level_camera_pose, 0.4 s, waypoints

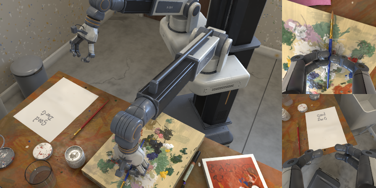R -261 694 831, -41 82 -41, -71 0 71, 26, tips 0 -22 129, 12 21 131, -12 21 131. L -39 793 390, 1 100 0, -92 0 39, 0, tips 0 10 130, 12 -7 131, -12 -7 130. Camera 836, 0 74 67, 100 1 0
R435674458459582459429500571026t500500500i500500500m500500500 L490698347501600500408500539000t500500500i500500500m500500500

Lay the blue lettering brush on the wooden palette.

L492688348499600498408500539009t500506500i500493500m500494500
